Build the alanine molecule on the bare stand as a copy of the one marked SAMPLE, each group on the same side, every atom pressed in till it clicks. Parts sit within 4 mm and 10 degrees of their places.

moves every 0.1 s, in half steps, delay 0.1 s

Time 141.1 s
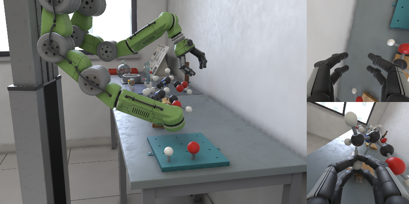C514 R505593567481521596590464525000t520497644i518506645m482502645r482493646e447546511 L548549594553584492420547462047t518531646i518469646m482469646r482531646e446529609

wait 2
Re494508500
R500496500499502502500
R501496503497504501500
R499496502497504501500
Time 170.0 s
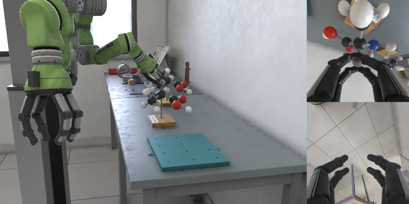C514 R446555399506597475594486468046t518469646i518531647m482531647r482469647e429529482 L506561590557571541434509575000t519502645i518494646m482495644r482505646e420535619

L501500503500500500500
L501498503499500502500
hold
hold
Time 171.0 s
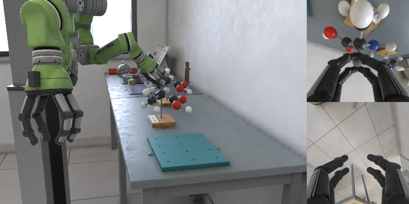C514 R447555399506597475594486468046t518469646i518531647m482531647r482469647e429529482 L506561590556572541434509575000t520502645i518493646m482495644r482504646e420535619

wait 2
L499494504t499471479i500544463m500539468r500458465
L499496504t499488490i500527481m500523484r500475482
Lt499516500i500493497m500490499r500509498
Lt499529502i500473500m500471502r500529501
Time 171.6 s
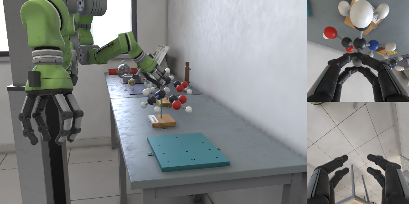C514 R447555399506597475594486468046t518469646i518531647m482531647r482469647e429529482 L506561590556572541434509575000t519505643i518493645m482494644r482505645e420535619

Lt499529503i500471501m500471503r500529502
L497496501t500521502i500473502m500477503r500523502
L491490495t500508500i500489500
L485478489i500498500m500497500
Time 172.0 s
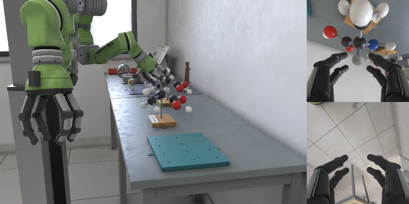C514 R447555399506597475594486468046t518469646i518531647m482531647r482469647e429529482 L506560590556572541434509575056t519535647i518463646m482466647r482534647e420534619

L486468479497504497500m500499500
L497462472496508494500
L521462467494506494500
L546468463492500493500
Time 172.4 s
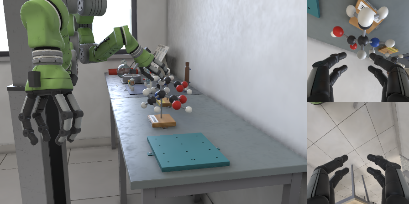C514 R447555399506597475594486468046t518469646i518531647m482531647r482469647e429529482 L506553584560571537437513577054t519535646i518465646m482465647r482535646e422533617

L551474466492498493500
L544482475492498493500
L533486483493498496500
L523490489495498496500
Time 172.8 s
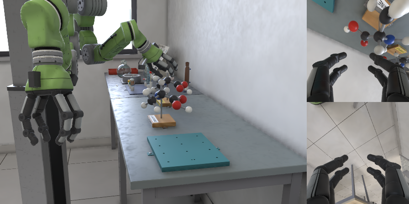C514 R447555399506597475594486468046t518469646i518531647m482531647r482469647e429529482 L516549577562570535436519575054t519535646i518465646m482465647r482535646e429533609

L510494495497500497500
hold
hold
hold
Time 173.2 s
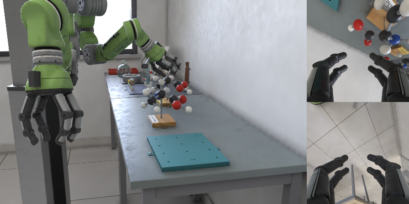C514 R447555399506597475594486468046t518469646i518531647m482531647r482469647e429529482 L517548576563570534437521574054t519535646i518465646m482465647r482535646e430533608

hold
Le509522490
L498500499
hold
hold
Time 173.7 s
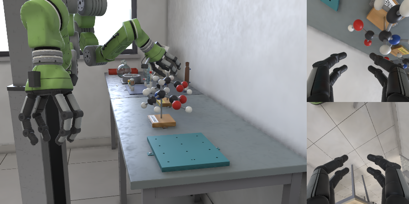C514 R447555399506597475594486468046t518469646i518531647m482531647r482469647e429529482 L517548576563570534437521574054t519535646i518465646m482465647r482535646e430535608

hold
L490476499
L479452493
L470432488
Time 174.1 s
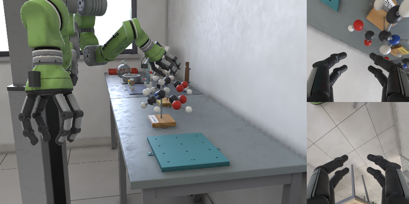C514 R447555399506597475594486468046t518469646i518531647m482531647r482469647e429529482 L516545575563570534437521574054t519535646i518465646m482465647r482535646e431533607

L467422485
L469424486
L474438489
L483458494
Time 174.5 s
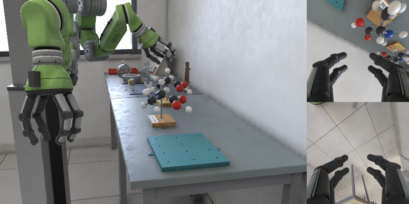C514 R447555399506597475594486468046t518469646i518531647m482531647r482469647e429529482 L510530572563570533437521575054t519535646i518465646m482465647r482535646e432526604

L489474496
L494488500
hold
hold
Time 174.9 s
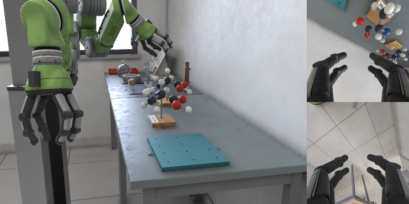C514 R447555399506597475594486468046t518469646i518531647m482531647r482469647e429529482 L508525571563570534437521574054t519535646i518465646m482465647r482535646e433524603

hold
hold
hold
hold
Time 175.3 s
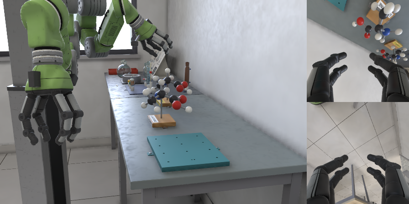C514 R447555399506597475594486468046t518469646i518531647m482531647r482469647e429529482 L508525571563570534437521574054t519535646i518465646m482465647r482535646e433524603

hold
hold
hold
hold
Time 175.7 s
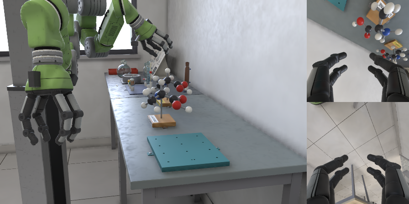C514 R447555399506597475594486468046t518469646i518531647m482531647r482469647e429529482 L508525571563570534437521574054t519535646i518465646m482465647r482535646e433524603

done
